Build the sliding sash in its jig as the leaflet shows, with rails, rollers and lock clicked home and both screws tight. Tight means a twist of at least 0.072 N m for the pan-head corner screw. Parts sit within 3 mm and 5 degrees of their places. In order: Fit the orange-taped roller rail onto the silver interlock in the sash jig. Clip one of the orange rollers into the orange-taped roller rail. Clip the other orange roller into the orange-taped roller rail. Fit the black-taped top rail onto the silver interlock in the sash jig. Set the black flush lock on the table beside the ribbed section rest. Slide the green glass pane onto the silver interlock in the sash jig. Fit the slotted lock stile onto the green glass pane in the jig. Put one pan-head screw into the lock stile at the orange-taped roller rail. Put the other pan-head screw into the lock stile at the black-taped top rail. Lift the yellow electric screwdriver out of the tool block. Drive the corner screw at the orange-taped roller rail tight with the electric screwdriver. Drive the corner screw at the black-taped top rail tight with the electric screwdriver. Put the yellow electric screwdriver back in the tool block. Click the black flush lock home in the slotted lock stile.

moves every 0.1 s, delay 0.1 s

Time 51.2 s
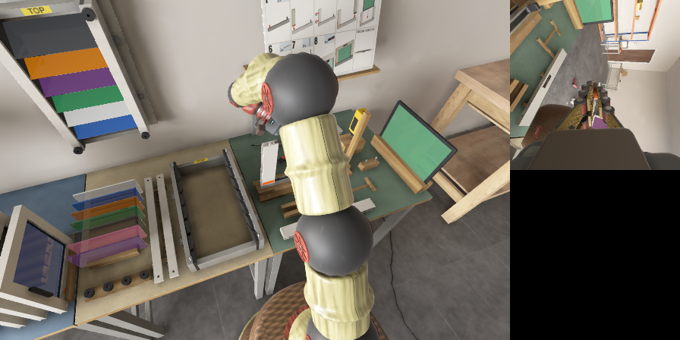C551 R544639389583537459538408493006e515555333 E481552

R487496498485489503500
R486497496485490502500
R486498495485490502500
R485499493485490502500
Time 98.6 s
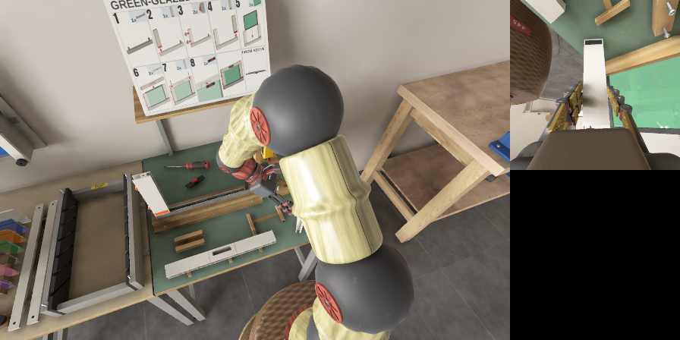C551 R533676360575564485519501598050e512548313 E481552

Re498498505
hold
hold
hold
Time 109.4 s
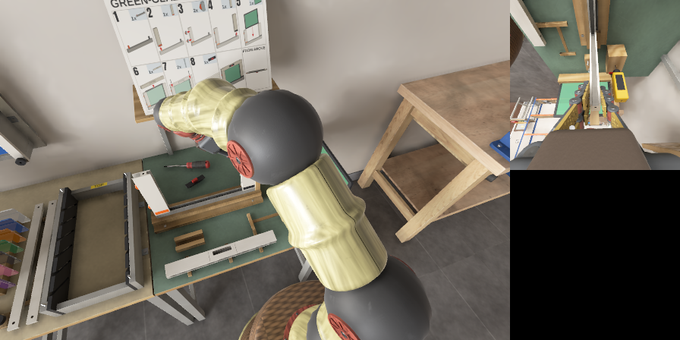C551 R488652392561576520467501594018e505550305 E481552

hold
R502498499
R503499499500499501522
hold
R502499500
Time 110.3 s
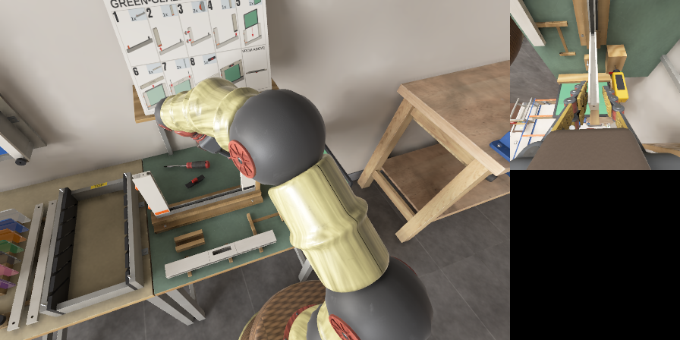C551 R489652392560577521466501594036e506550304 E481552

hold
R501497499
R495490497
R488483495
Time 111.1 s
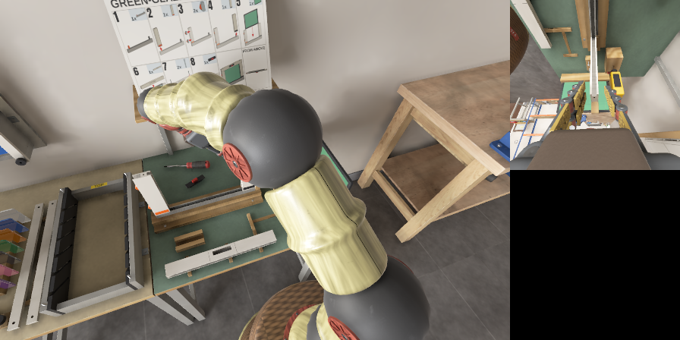C551 R480644389559578521466501594040e504548303 E481552

R474520497494493506500
R470530504494490508500
R470536509494489508500
R471537512495489509500
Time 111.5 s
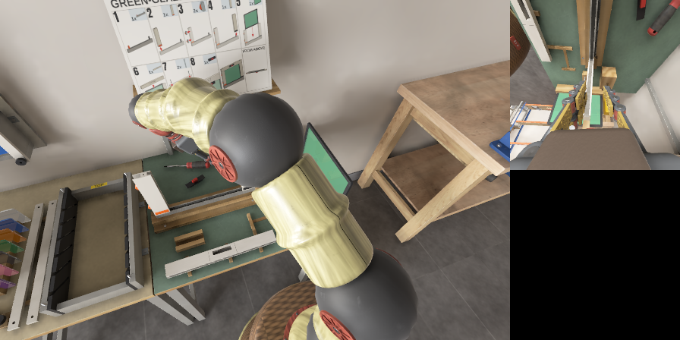C551 R468654389550584520454506589033e500551305 E481552

R472538513495489509500
R473537514496488509500
R473538514496488508500
R472538514497488508500
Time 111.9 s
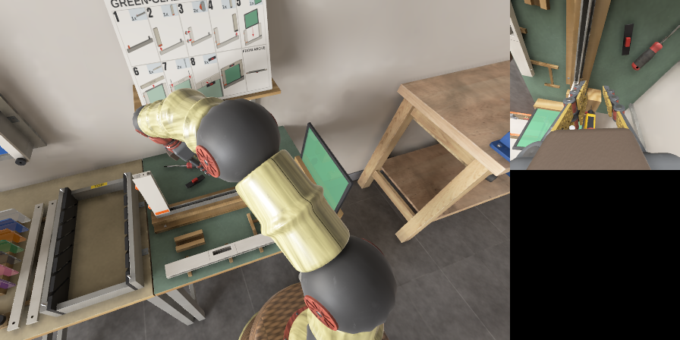C551 R455671395537591521440506580033e494558311 E481552

R472539514497488508500
R473537514497488509500
R474535513497489508500
R476532512498490507500
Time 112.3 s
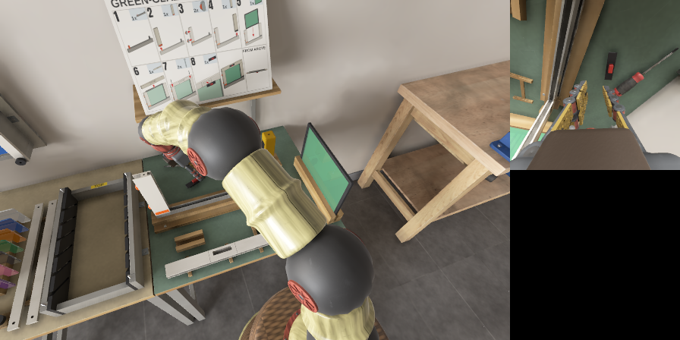C551 R443688401523595521427503568033e489567318 E481552

R481525509498492506500
R487515506499495504500
R494505503500497503500
hold
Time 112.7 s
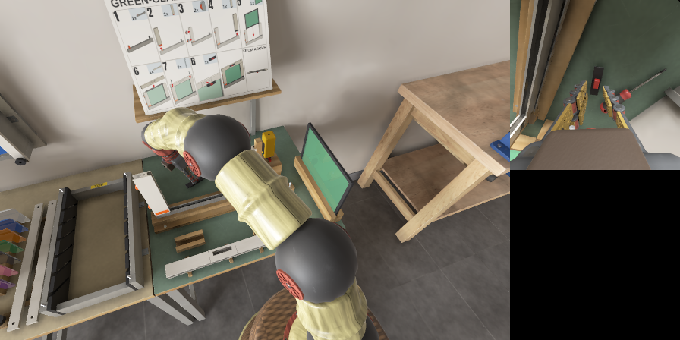C551 R435698405516597520420500560033e485575323 E481552

hold
R502499500
hold
hold
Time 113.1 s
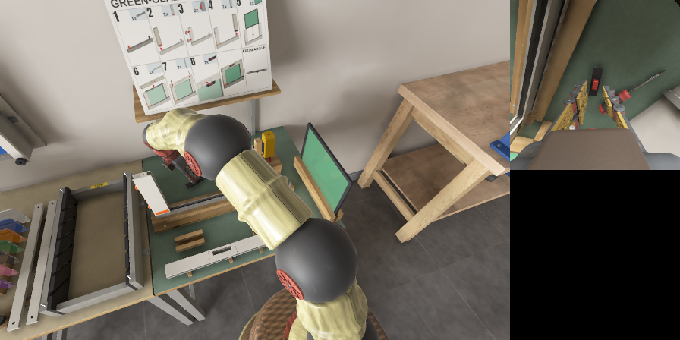C551 R435698405514597521420499560033e485575324 E481552

hold
hold
R502506500500501499500
R503513502
R503516502
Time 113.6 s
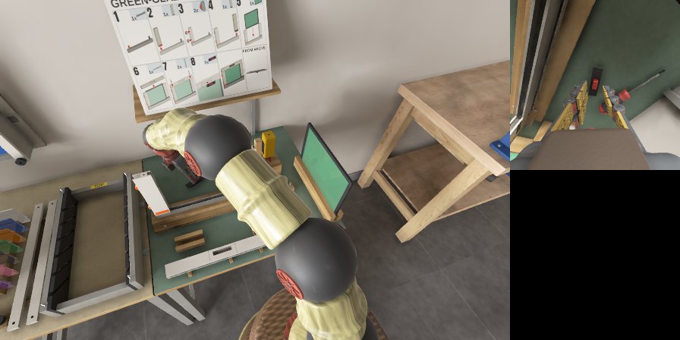C551 R435699405515597521420500560033e484576325 E481552

R503511503
R503505501
hold
R501498499
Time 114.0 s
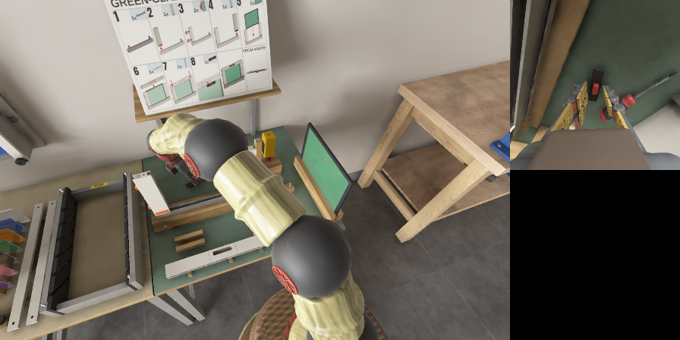C551 R436706406516597520420500560033e483579326 E481552

R501498499500501500467
hold
R501498500500500500500
hold
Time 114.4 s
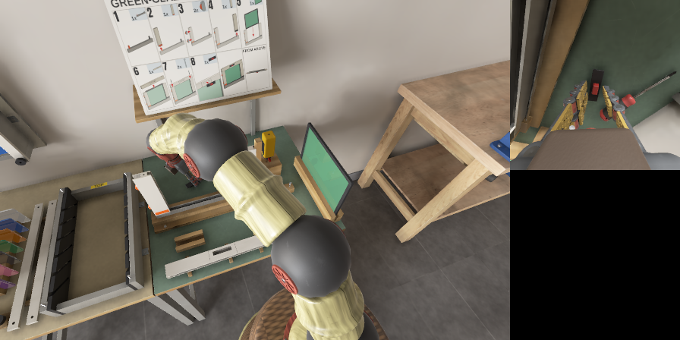C551 R436705406516597520421500561033e483579327 E481552

R501498499
hold
hold
hold
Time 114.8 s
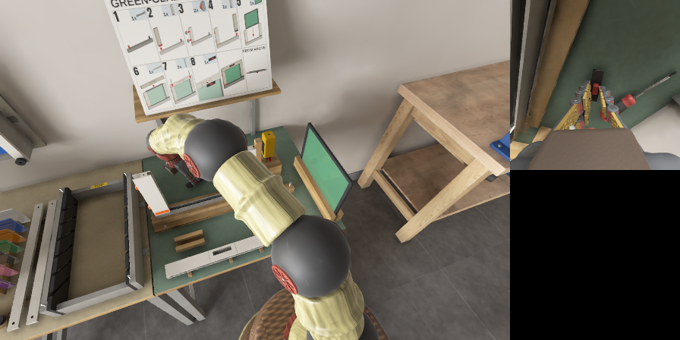C551 R436706406516597520421500561013e483579327 E481552

hold
hold
R501496499
R502488498
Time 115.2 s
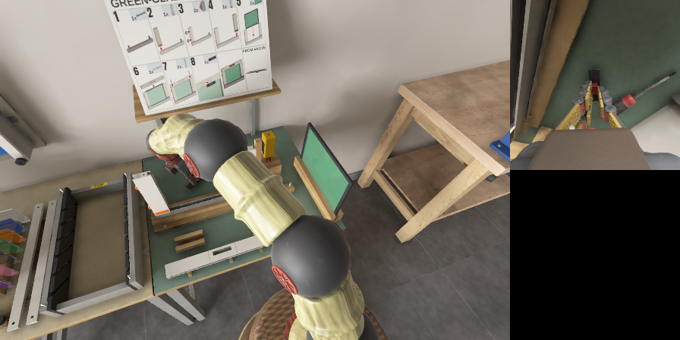C551 R436706406516597520421500561011e483579327 E481552

R504479496e504494496
R510473488501500500500e509486489
R517473478501501500500e513479483
R522470471502502501500e517473477
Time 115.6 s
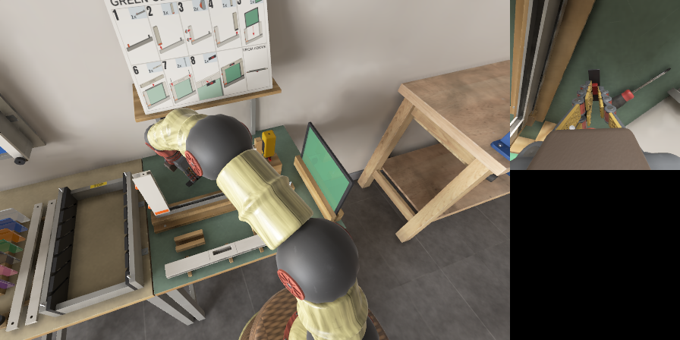C551 R438698404516597521420500561011e486573322 E481552

R525469466
R528473463501501500500
R528478461501502499500
R529487459
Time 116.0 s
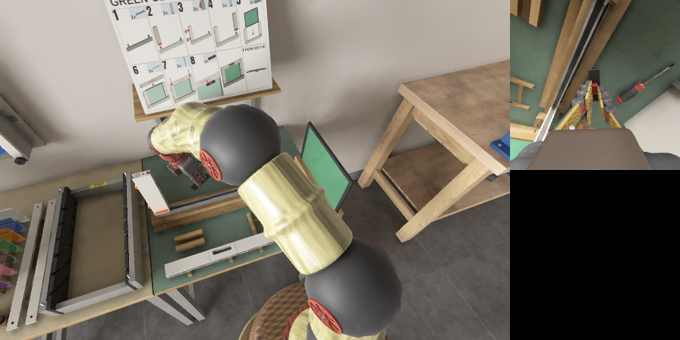C551 R447686390514596524422496562011e496559310 E481552

R530496458499502499500
R531505458498502499500
R531512459
R529521464498501499500
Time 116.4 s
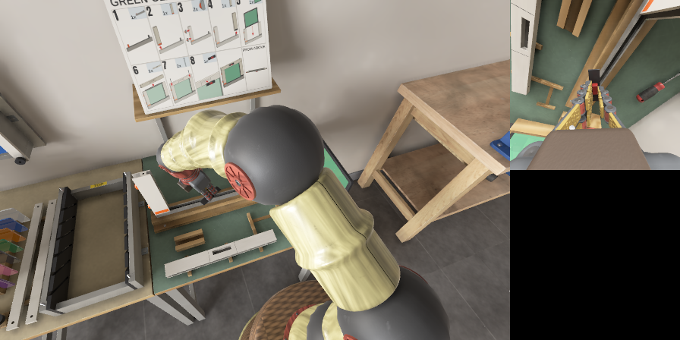C551 R459684373516596524423497564011e506550298 E481552

R527529468497501499500
R523531474
R518527480498501500500
R512520487
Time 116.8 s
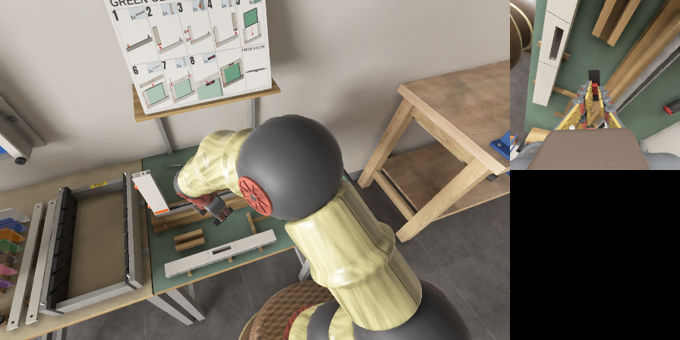C551 R470695359517596521424499565011e508551295 E481552

R506515494
R502508498
hold
hold
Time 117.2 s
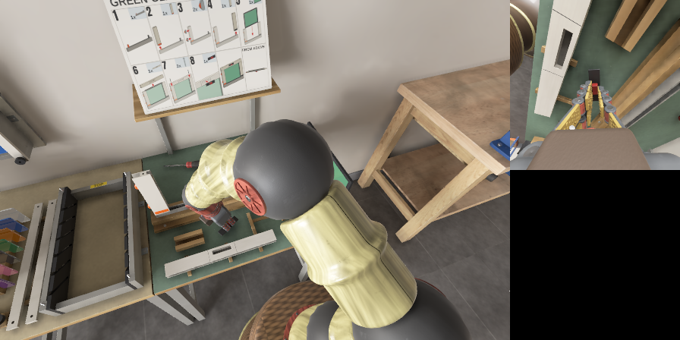C551 R473703356517597519424500565011e507553296 E481552

hold
hold
R501498500
R501497499
R501497499
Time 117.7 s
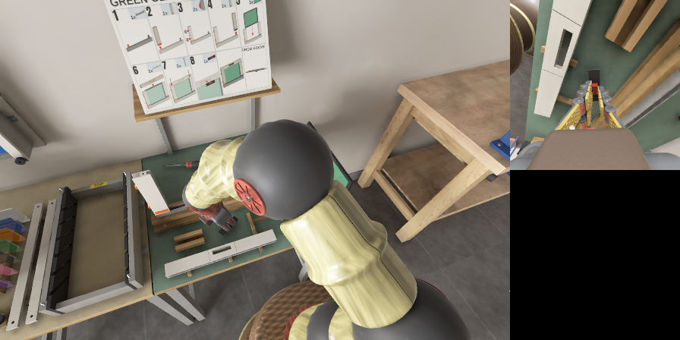C551 R473703356517597520424500565011e507553296 E481552

hold
hold
R501500500
R501502500
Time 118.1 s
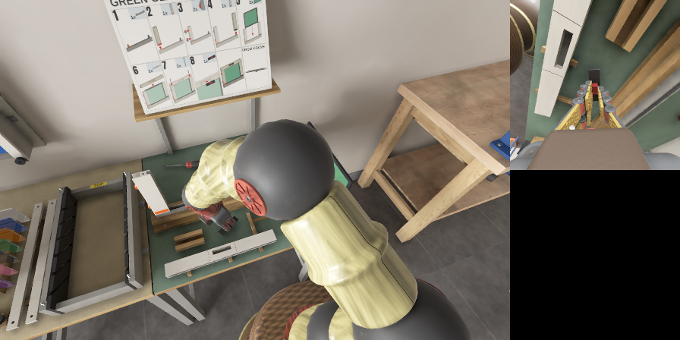C551 R473703356517597520424500565011e507553296 E481552

R501503500
R501503500501500500517
hold
R501499499
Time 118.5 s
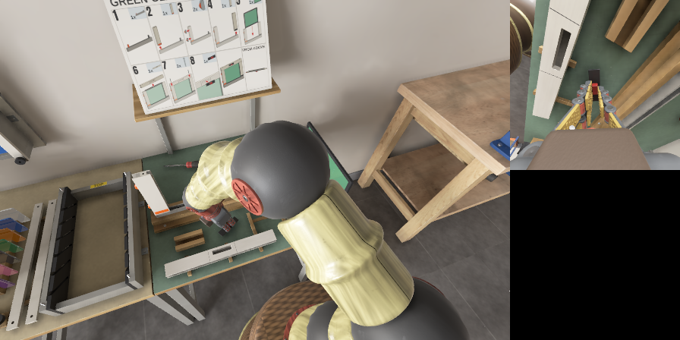C551 R473705356517596520424500565011e506554296 E481552

hold
hold
hold
hold
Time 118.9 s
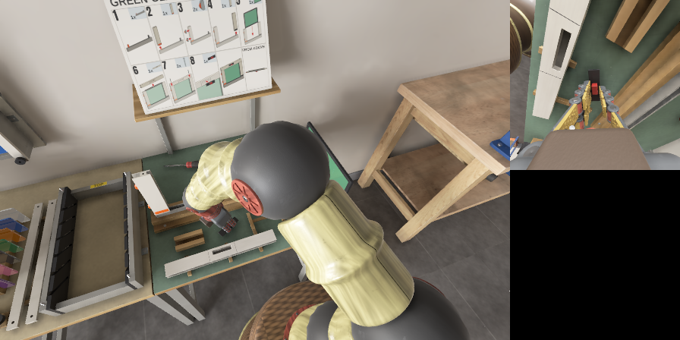C551 R473705356517596520424500565022e506554296 E481552

hold
R501497499
R500488498
R499478496500501501500
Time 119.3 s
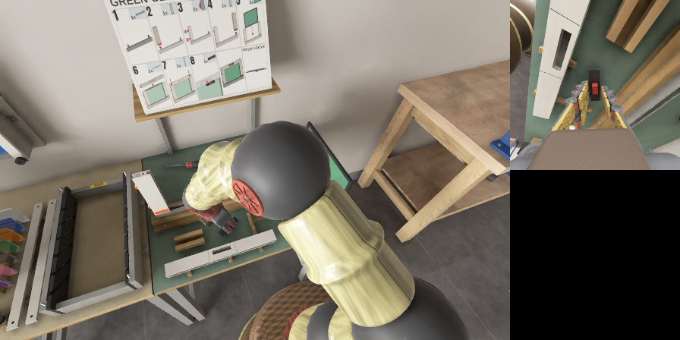C551 R473704355517596520424500565028e506554296 E481552

R503476498500504503500
R510480502501507504500
R516481508501511506500
R521481511501515507506
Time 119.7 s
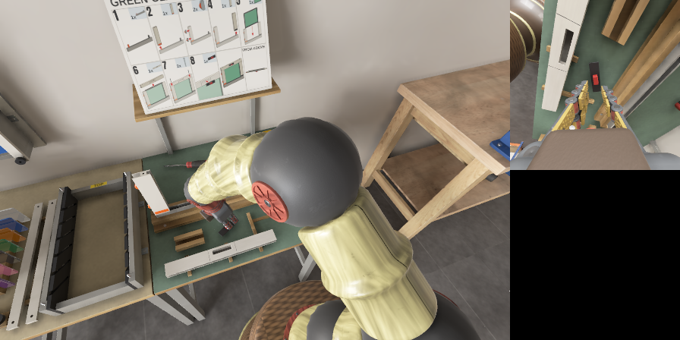C551 R475695356514597520430495571028e512549292 E481552

R523481512501516508500
R524480511501516508500
R524480511502516508500
R524480511502516508500
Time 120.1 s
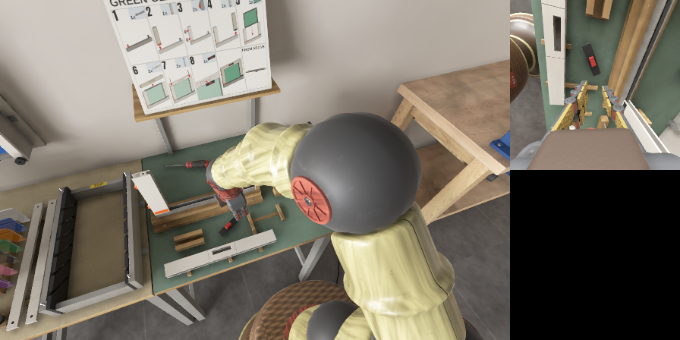C551 R485687361506598519450486585034e521545288 E481552

R524480512502516508500
R524480512502516508500
R524480512502516507500
R525480511502516507500
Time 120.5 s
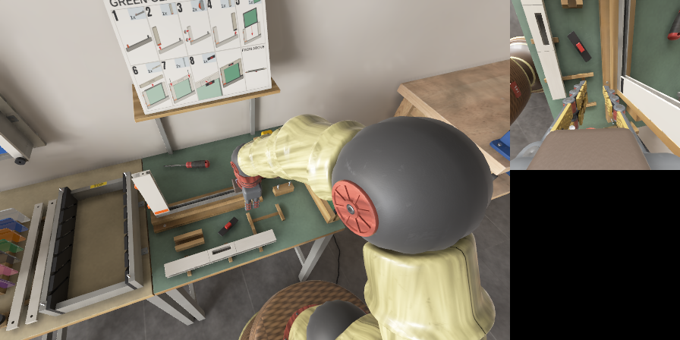C551 R495679367498598521474479594034e529541283 E481552

R526480511502516508500
R526479511503516508500
R526480511503516507500
R525480511502516507500
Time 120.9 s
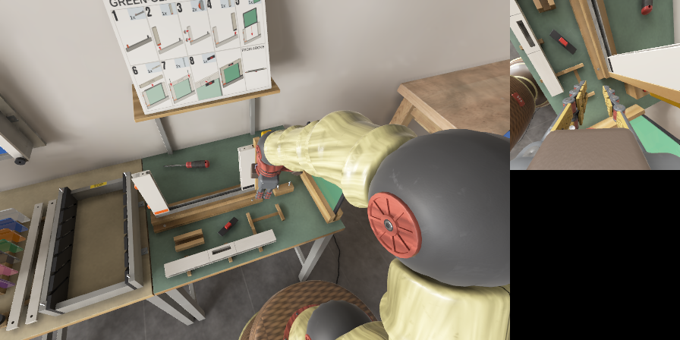C551 R506670372492596526500474597034e535539276 E481552

R526480511502516508500
R526479511503516508500
R527479510503517507500
R527479511503517507500
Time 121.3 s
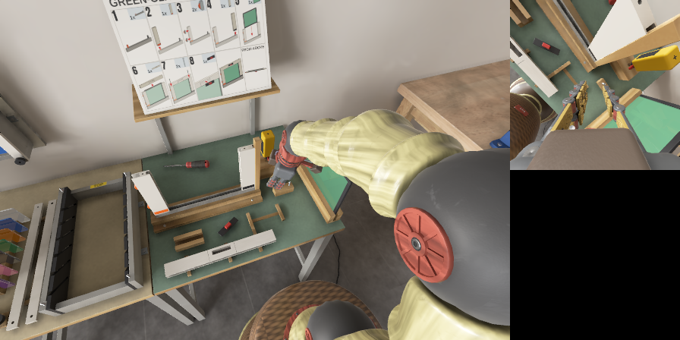C551 R517662377487594532527472592034e537537270 E481552

R527480511503516508500
R527480511503516508500
R528480511503516508500
R528480511503516508500
